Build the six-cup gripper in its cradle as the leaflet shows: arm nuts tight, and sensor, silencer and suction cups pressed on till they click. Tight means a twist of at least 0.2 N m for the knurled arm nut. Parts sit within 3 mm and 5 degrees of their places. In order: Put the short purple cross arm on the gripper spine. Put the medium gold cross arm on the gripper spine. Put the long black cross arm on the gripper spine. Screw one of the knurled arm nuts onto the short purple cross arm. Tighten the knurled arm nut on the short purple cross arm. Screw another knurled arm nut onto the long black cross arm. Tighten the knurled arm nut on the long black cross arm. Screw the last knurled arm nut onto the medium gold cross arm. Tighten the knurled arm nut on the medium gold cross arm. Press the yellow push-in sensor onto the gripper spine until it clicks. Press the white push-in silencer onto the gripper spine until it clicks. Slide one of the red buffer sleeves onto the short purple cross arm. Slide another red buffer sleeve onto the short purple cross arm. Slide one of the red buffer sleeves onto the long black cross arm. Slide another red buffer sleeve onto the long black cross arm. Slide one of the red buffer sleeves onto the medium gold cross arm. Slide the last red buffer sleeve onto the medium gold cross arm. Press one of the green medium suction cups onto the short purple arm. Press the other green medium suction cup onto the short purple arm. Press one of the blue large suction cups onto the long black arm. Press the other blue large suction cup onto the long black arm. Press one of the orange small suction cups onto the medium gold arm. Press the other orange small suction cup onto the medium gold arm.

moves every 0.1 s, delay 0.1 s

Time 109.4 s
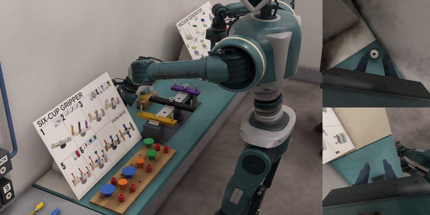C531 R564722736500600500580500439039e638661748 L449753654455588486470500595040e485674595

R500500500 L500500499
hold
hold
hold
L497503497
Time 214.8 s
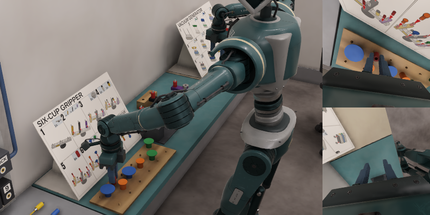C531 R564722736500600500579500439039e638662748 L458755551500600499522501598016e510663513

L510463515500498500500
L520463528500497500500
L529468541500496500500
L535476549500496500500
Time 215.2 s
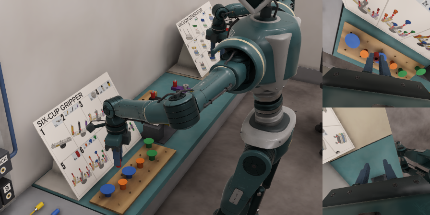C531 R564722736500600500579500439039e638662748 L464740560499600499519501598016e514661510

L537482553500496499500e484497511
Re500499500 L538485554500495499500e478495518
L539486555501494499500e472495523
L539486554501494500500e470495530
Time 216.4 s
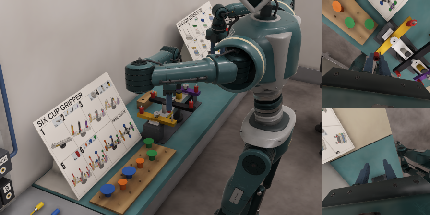C531 R564723736500600500579500439039e638662748 L507724622499600499497501600016e484656550

L507509509
L502506503501500499500
hold
hold
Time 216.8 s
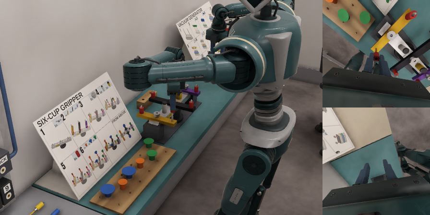C531 R564722736500600500579500439039e638662748 L509727625500600499496501600016e482658558

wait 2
L499503499
L499506499
L499508499501500500500
L500510499
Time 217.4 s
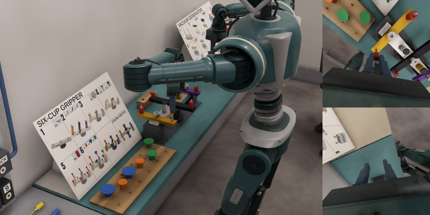C531 R564722736500600500579500439039e638662748 L509728625500600500496500600016e482659557

L500513499e500503502
L500514500
L500514501
L500514500
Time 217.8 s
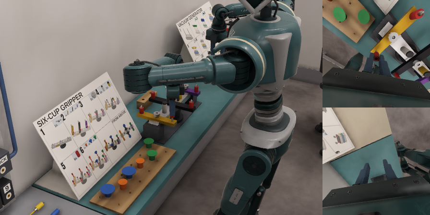C531 R564723736500600500579500439039e638662748 L509733625500600500496500600016e482661557

L500512500
L500509500
hold
L500502500
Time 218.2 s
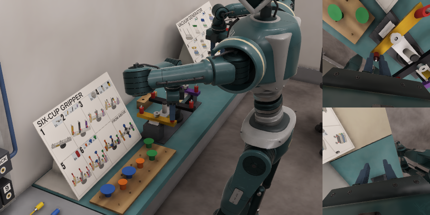C531 R564722736500600500579500439039e638662748 L509738625500600500496500600016e482663558

hold
hold
L500500500
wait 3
L500500500500500500512
hold
hold
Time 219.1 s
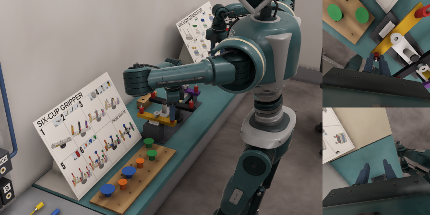C531 R564722736500600500579500439039e638662748 L509738625500600500496500600018e482663558

hold
hold
hold
L500493500
L499485500
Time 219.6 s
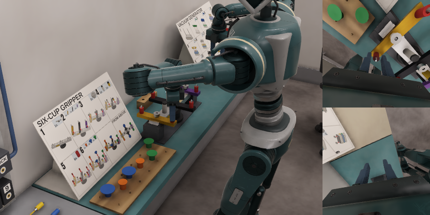C531 R564722736500600500579500439039e638662748 L509738625500600500496500600028e482663558

L498475499500501501500
L495471496500503500506
L487480491500508500500
L479496485499512500507
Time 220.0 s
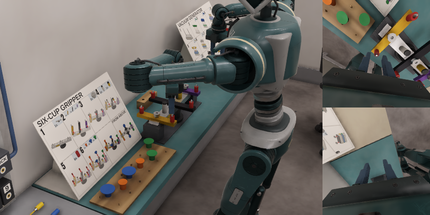C531 R564722736500600500579500439039e638662748 L508729624499600500498499600033e482659556

L471516478499516500500
L465529475500519500505
L466535475500520500500
L471535478500519500505
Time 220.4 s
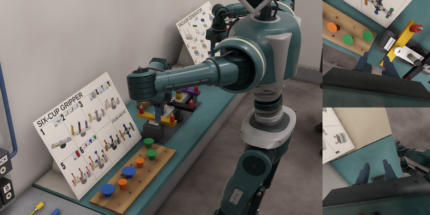C531 R564722736500600500579500439039e638662748 L495735615500600500523500597045e486660544

L479532484500517500500
L485527489500515500500e502505496
L491520494500509500500
L495514497500504500500
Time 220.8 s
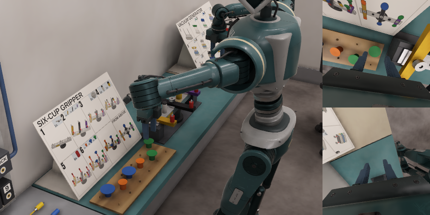C531 R564722736500600500579500439039e638662748 L486747608500600500545500590050e488664539

L499507498
hold
L500500500
hold
hold
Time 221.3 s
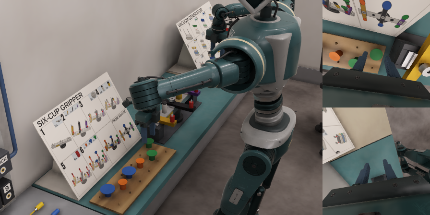C531 R564722736500600500579500439039e638662748 L486750608500600500546500589050e488665539

hold
L501504500
L501508501
L500512500
L500512500
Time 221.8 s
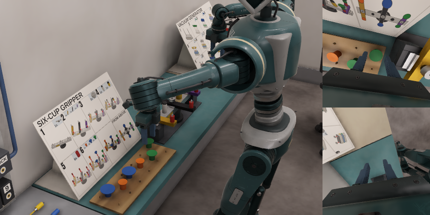C531 R564722736500600500579500439039e638662748 L486752608500600500546500589050e488666540

L500510500
L500507500
L500504500
L500502500
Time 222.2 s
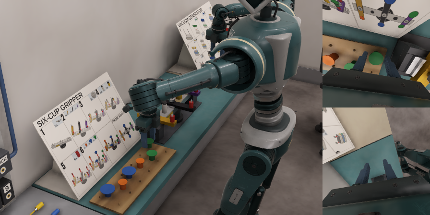C531 R564722736500600500579500439039e638662748 L486756608500600500546500589050e488668541

hold
L500500500500500500482
hold
hold
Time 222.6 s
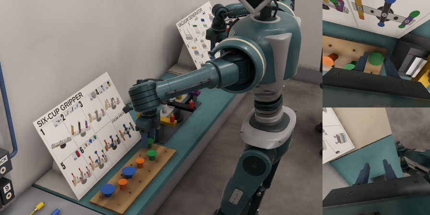C531 R564722736500600500579500439039e638662748 L486756608500600500546500589042e488668541

hold
hold
hold
L500491500
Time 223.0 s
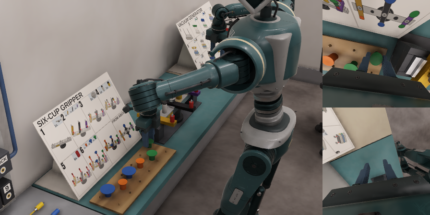C531 R564722736500600500579500439039e638662748 L486756608500600500546500589033e488668541

L500481501
L501467503
L502456508
L505453518499500500500
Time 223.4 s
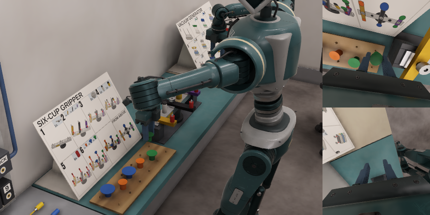C531 R564722736500600500579500439039e638662748 L486746609500600500546500589033e488665539

Re500500499 L509456529e489481524
L513465543e484484540
Re500499500 L516473553e485487553
L519483560500500500500e486492563
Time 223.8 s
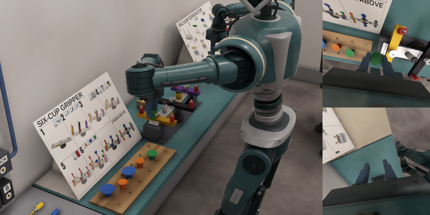C531 R564722736500600500579500439039e638662748 L490729623500600500546500589033e484658548

L520488563e491496568
L520489566e497496569
L520491565
L520492565
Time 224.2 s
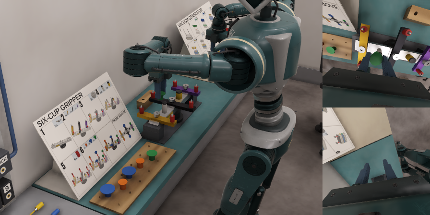C531 R564723736500600500579500439039e638662748 L498724649500600499546501589033e480655575

L519491565
L519492565
L519493563
L518497559
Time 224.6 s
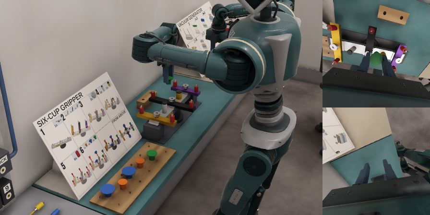C531 R564722736500600500579500439039e638663748 L505721673500600499546501589033e486655602

L515503552
L511511540
L508516529
L503517516
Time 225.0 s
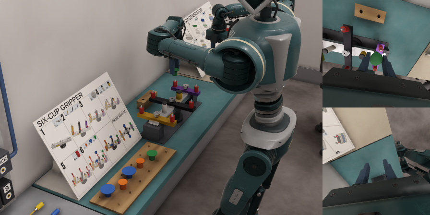C531 R564722736500600500579500439039e638663748 L513722696500600499546501589033e498658623

L500514507
L499508501
hold
hold
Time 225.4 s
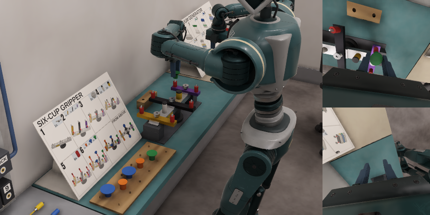C531 R564722736500600500579500439039e638663748 L513727699500600499546501589033e501661627

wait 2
L499501500
L499503499501500500500
L499505499
L500505499
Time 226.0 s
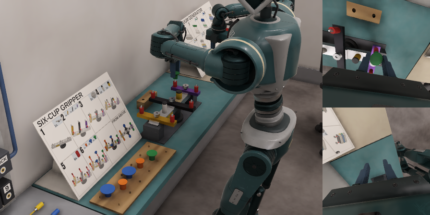C531 R564722736500600500579500439039e638663748 L513727699500600500546500589033e501662626

L500505500
L500506500
L500506500500500500490
L500505500500500500490
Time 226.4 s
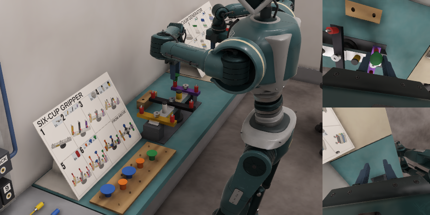C531 R564722736500600500579500439039e638663748 L513730699500600500546500589033e500663626

L500506500500500500490
L500505500
L500506500
L500508500
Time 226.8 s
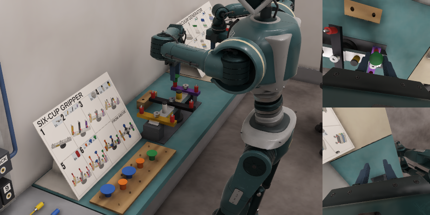C531 R564722736500600500579500439039e638663748 L513731699500600501546499589036e501664626

L500510500
L500513500
L499501501
hold
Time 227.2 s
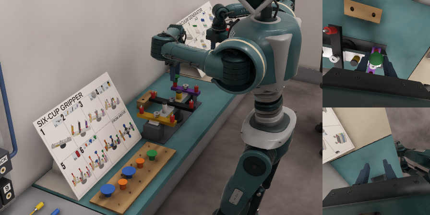C531 R564722735500600500579501439039e638663748 L513731699500600501546499589038e501664626

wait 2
L500500501
hold
L500499500
hold
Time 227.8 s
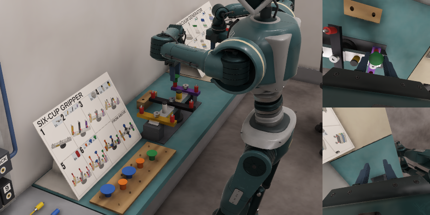C531 R564722736500600500579500439039e638663748 L513731699501600501546499589038e500664626

L500498500499500501500
hold
hold
hold
hold
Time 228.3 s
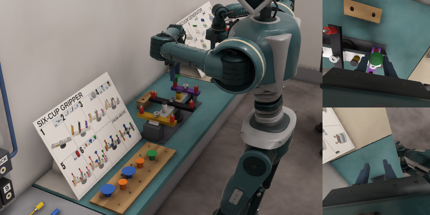C531 R564722736500600500579500439039e638663748 L513731699500600501546499589038e500664626

hold
L500500500500500500500
hold
hold
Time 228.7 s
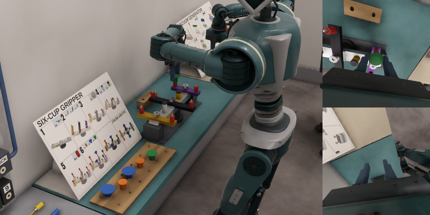C531 R564722736500600500579500439039e638663748 L513731699500600501546499589038e500664626

hold
L500500500500500500512
hold
hold
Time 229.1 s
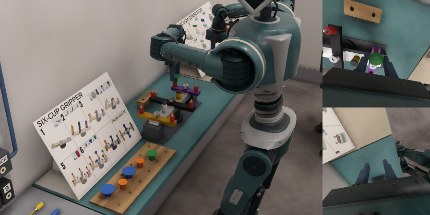C531 R564722736500600500579500439039e638663748 L513731699500600501546499589040e500664626

hold
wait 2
R504500508 L500491500499500501500
R509500517 L500481499
R514500525 L499475493
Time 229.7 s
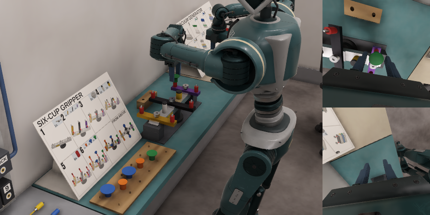C531 R564722737500600500580500439039e639662748 L513730699500600501546499589050e500663626

R515500527 L496477483500499500500
R512500523 L492484466500498500500
R508500516 L488493450500497500500
R504499507 L486501439499497500500
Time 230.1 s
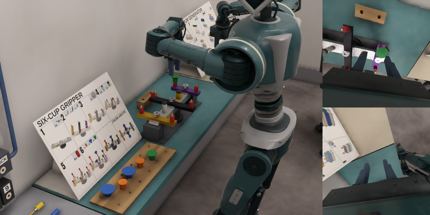C531 R570723747500600500579500439039e645659745 L511721692499600501545500589050e495657619

R501499502 L485506434499496499500
R500500500 L485509433499496499500
L485510433499496500500
L486510433499495500500
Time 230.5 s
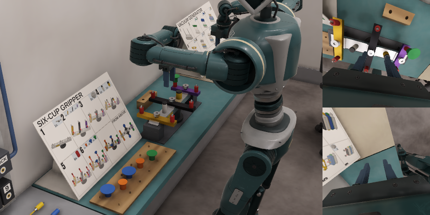C531 R571722749500600500579500439039e645658744 L506722669499600501541500591050e483656595

L485510432499495500500
L485510432499495500500e500501430
L486510432499496499500e507500430
L486509433499496499500
